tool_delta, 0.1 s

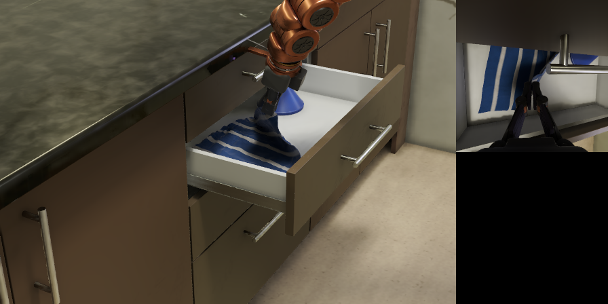R 76 656 1426, -17 89 42, 44 -31 84, 2. Camera 779, -1 47 88, 100 2 0

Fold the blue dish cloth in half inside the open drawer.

R501505497501502502498
